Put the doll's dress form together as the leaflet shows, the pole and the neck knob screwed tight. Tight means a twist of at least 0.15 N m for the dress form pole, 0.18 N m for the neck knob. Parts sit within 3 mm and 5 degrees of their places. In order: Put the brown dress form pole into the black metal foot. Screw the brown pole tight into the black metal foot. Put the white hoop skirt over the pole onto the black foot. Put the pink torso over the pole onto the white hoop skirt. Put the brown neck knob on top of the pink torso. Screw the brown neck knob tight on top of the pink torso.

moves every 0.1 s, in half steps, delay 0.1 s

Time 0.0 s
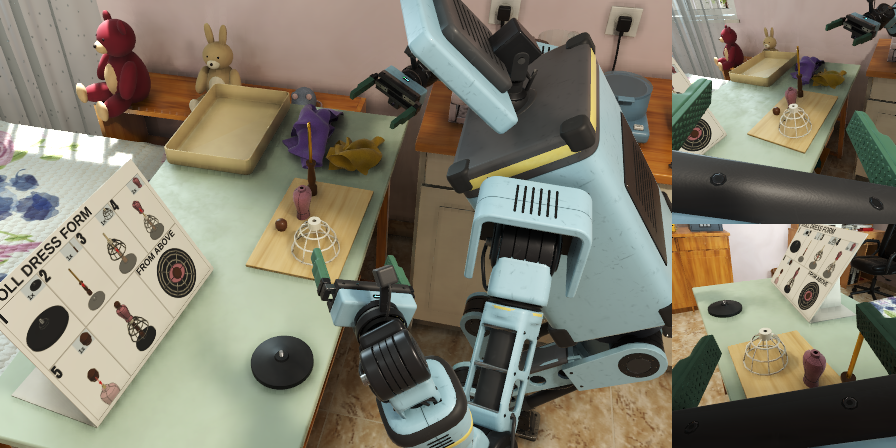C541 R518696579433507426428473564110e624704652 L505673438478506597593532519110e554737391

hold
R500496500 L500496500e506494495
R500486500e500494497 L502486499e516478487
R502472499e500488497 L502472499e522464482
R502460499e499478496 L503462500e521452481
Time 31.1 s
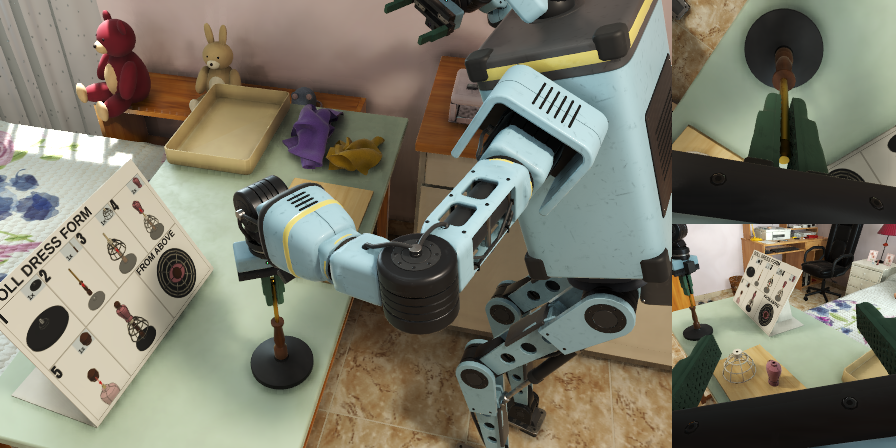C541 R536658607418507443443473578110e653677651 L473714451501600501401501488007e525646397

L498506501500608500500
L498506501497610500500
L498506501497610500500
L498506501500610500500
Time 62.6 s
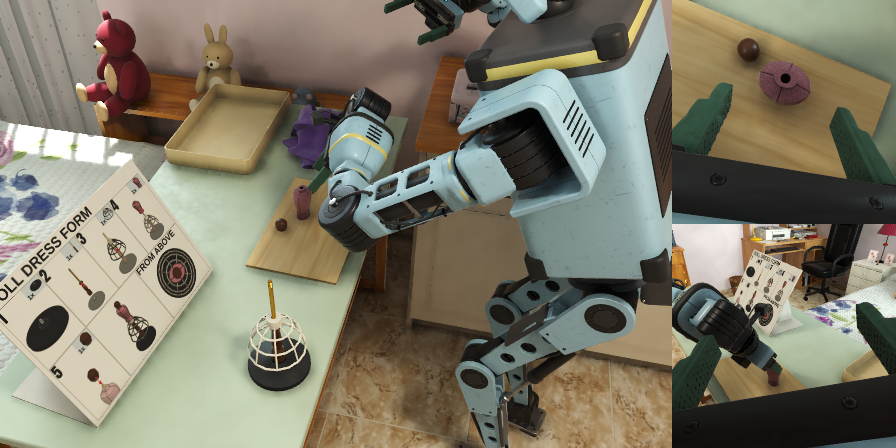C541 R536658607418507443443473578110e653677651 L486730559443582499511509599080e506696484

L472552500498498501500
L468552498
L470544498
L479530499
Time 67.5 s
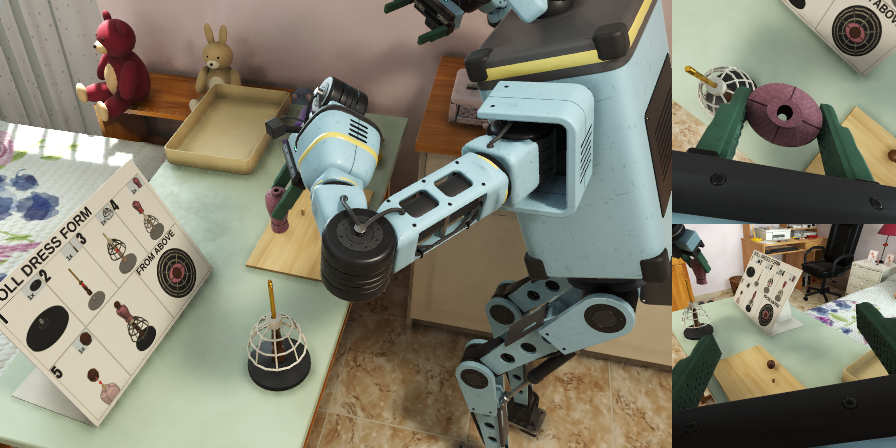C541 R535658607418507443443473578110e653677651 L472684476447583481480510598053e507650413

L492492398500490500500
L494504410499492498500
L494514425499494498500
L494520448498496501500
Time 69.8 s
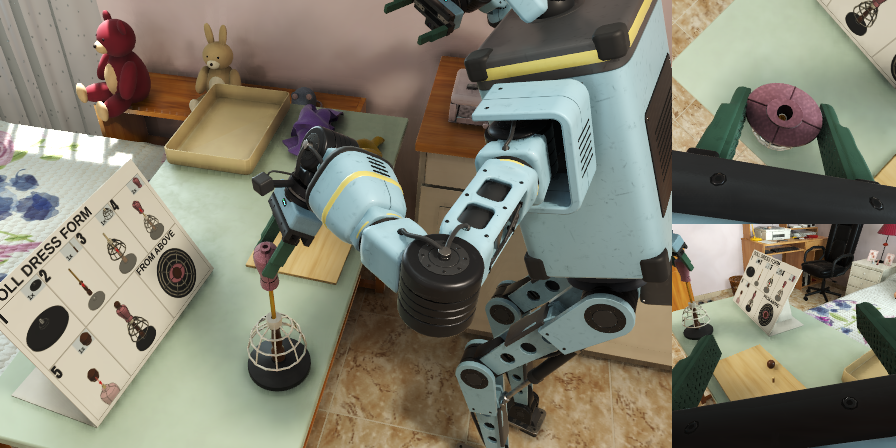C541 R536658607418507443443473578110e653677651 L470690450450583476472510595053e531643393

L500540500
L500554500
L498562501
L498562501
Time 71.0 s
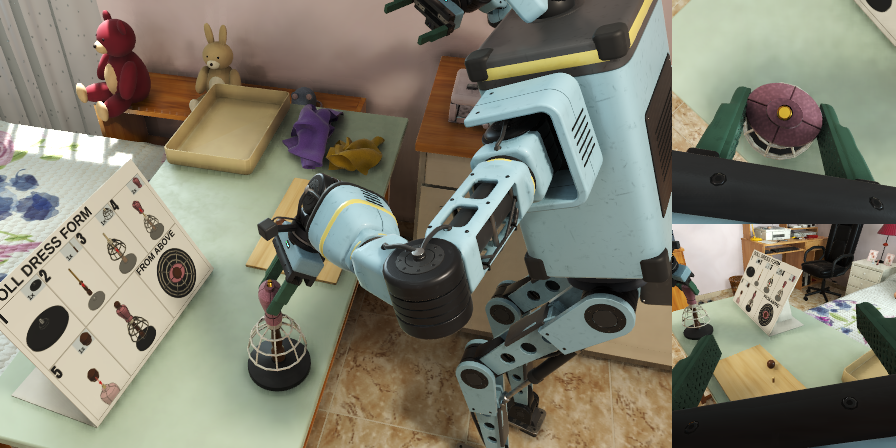C541 R536658607418507443443473578110e653677651 L470713450450583476471510595053e528646395

L498500501500500500514
L498500501500500500512
hold
hold
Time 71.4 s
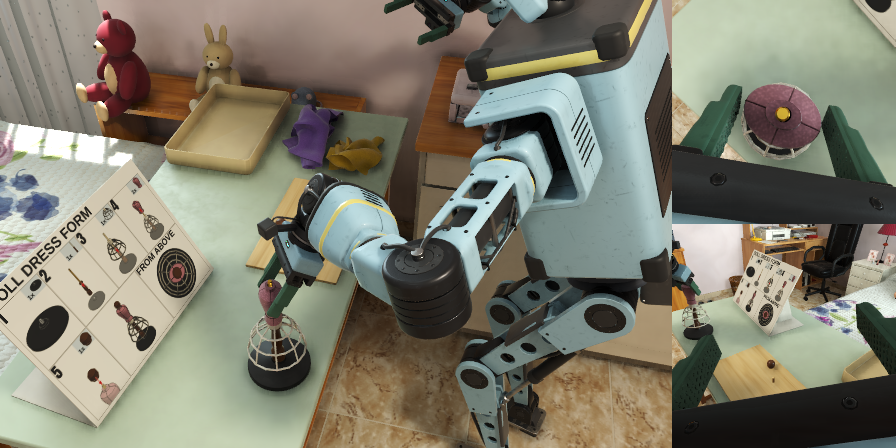C541 R535658607418507443443473578110e653677651 L470713450450583476471510595065e527646395

L503494500500500500515
L507484502
L512466506
L517448512500498500500
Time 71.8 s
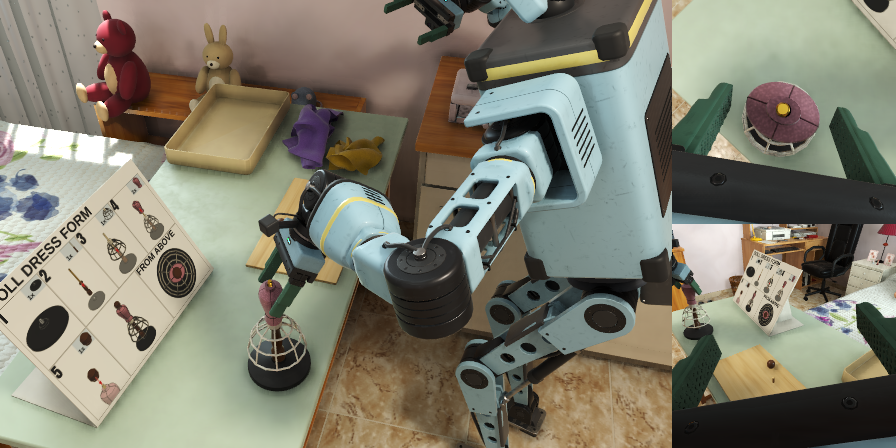C541 R535658607418507443443473578110e653677651 L471710450450583476472510595080e528646395

L522442524502494499500
L519446536506488498500
L510462551507480497500
L503484567511474494500
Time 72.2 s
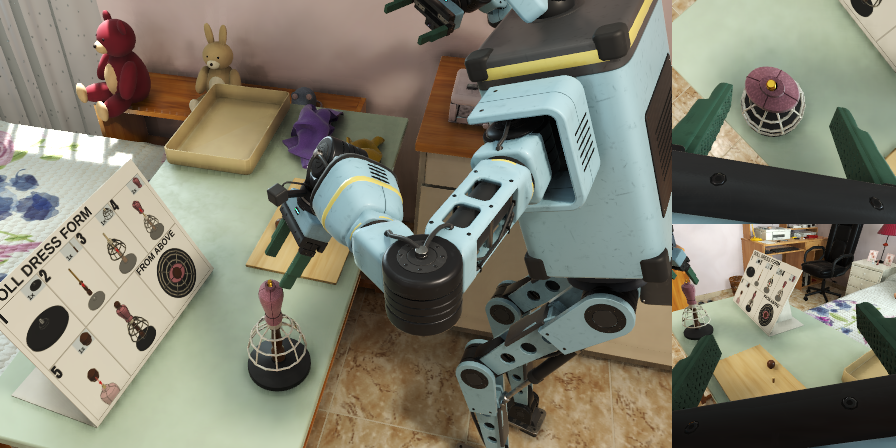C541 R536658607418507443443473578110e653677651 L475698456452584475465507593080e526646396

L498504577513470494500
L495518579515468496500e427528572
L493528578513468494491
L492532579515468493500
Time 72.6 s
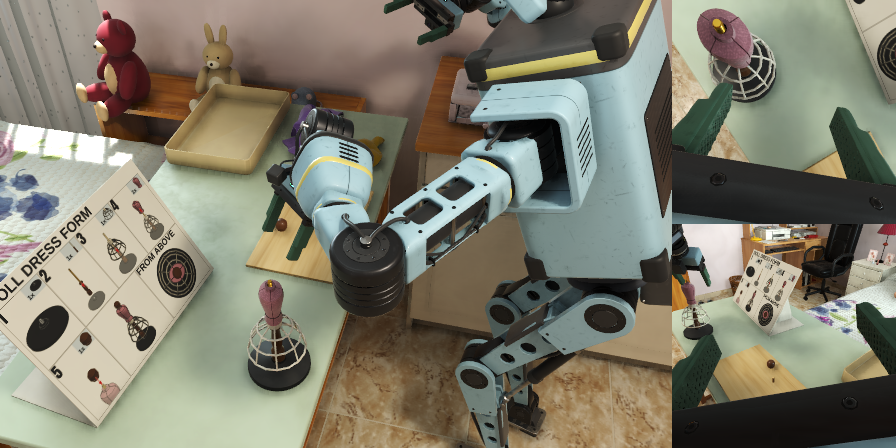C541 R535658607418507443443473578110e653677651 L474700473462589474445501583079e510653410

L492536579515468493491
L492538576515468496500
L492538576515468496491
L492540576515468493500
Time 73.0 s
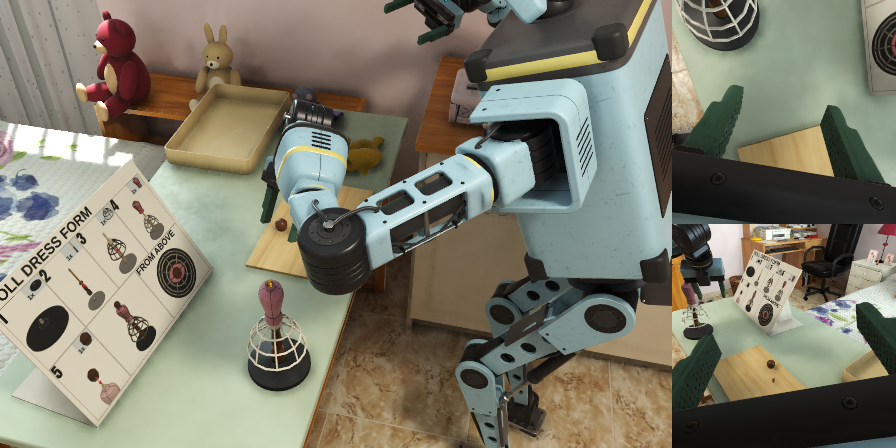C541 R535658607418507443443473578110e653677651 L472708490472593475426496567057e499660426

L492540576515468493493e476512563
L492540576515468496500e479508563
L491538574515468496500e485518561
L495544573515468493500
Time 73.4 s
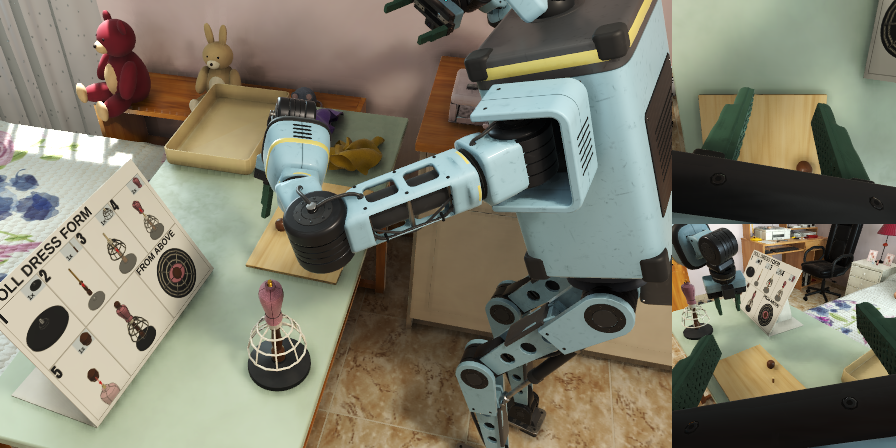C541 R535658607418507443443473578110e653677651 L470716507482596479411493545048e493664441

L494542575516468495500
L492542576515468496500
L491542574515468496500
L494544575515468496500
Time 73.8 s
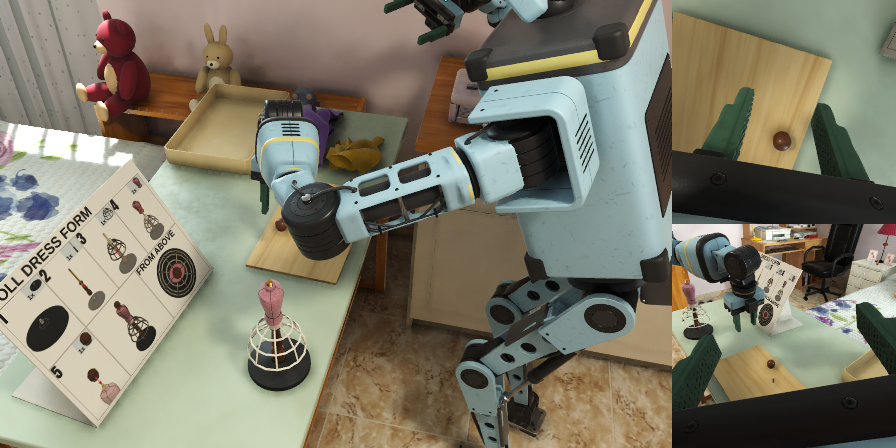C541 R536658607418507443443473578110e653677651 L469726524491599487402494520048e492671455

L494544572515468496500
L494546572516468495500
L495544563513472494500
L493540552510478497500
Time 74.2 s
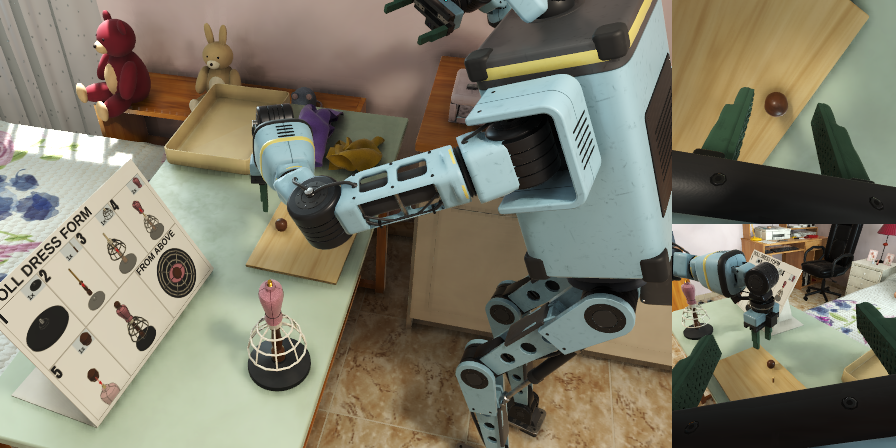C541 R536658607418507443443473578110e653677651 L467736540498600496400498495048e493677468

L495534535507484499500
L498524520504492499500
L499512508503496500500
hold
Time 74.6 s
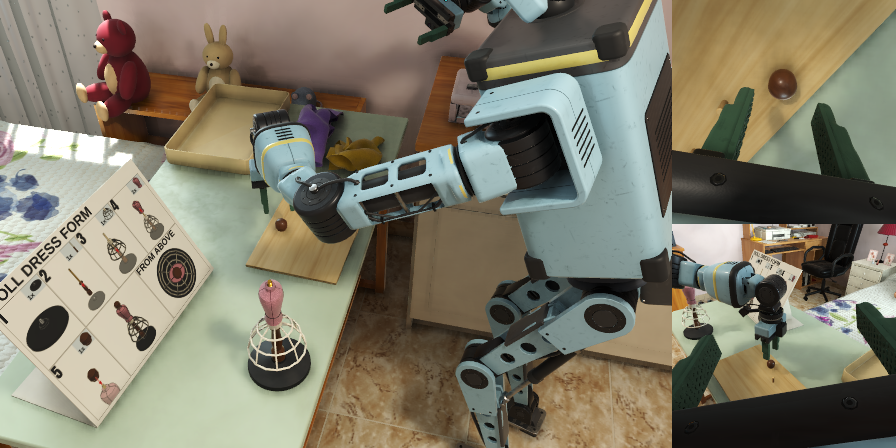C541 R536658607418507443443473578110e653677651 L466742546500600500401500485048e496681475

hold
L500500500
hold
L500504500
L500512500
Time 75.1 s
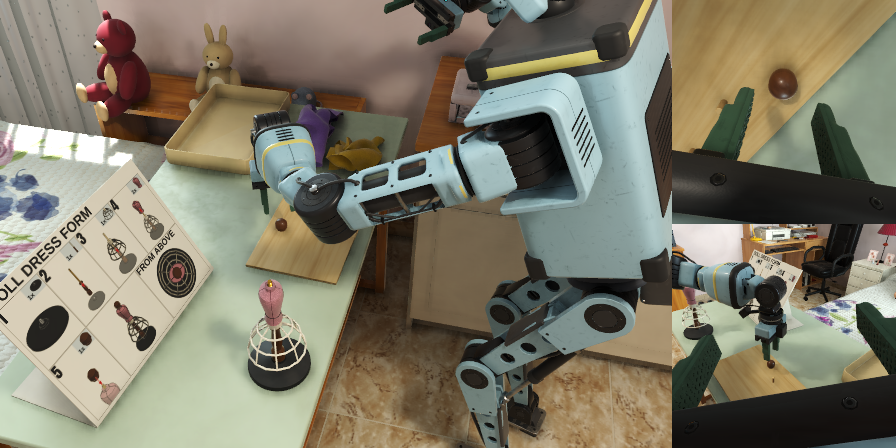C541 R536658607418507443443473578110e653677651 L466743546499600500401499484048e496681475

L501526502
L501540502500502500500
L500546500
L500544500
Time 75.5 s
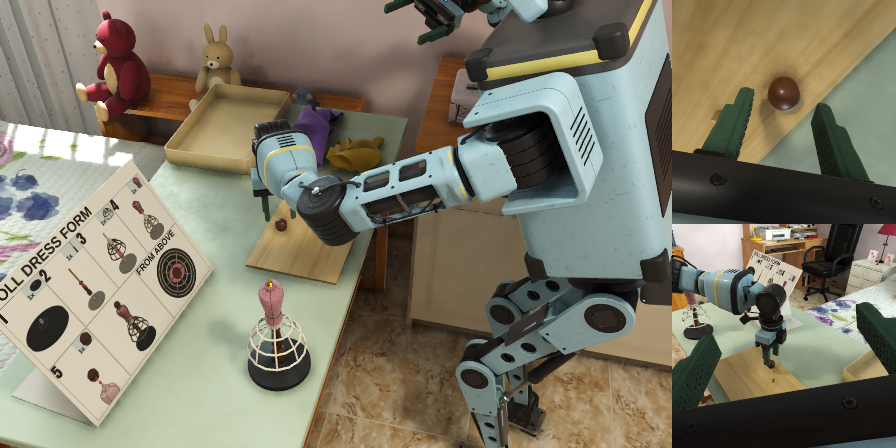C541 R536658607418507443443473578110e653677651 L466749547499600500401499485048e497683476

L502532499
L500518500
L500510500
L500504500
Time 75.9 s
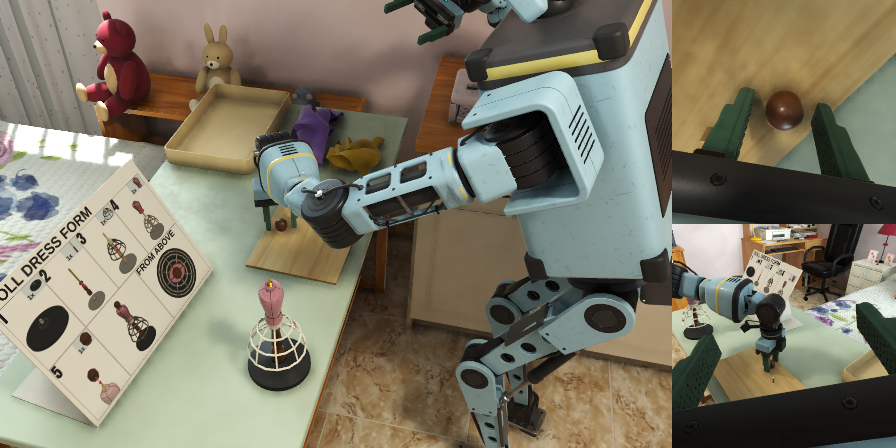C541 R536658607418507443443473578110e653677651 L467756547499600500401499485048e499686478

hold
L500500500500500500494
hold
L500500500500500500494
L500500500500500500494
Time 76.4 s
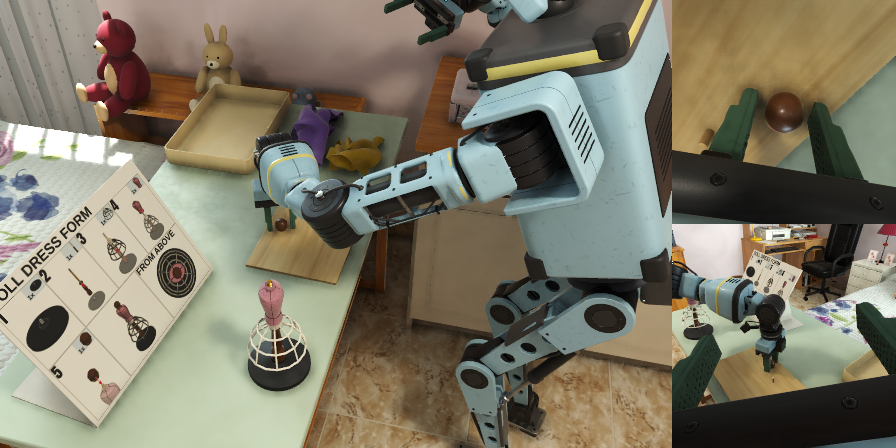C541 R536658607418507443443473578110e653677651 L467756546499600500401499485042e499687478

hold
L500500500500500500494
hold
L500500500500500500494
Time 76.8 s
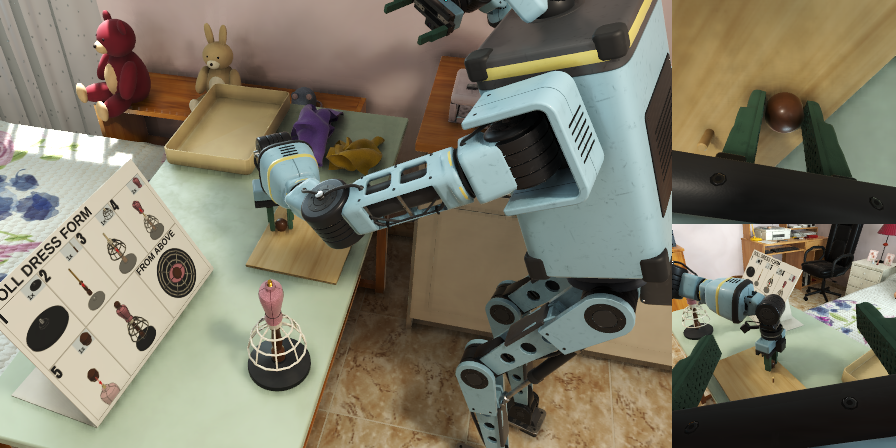C541 R536658607418507443443473578110e653677651 L467756546499600500401499485030e499687478

hold
L500500500500500500494
hold
L500500500500500500494
L500498500
L500492500
L500484500
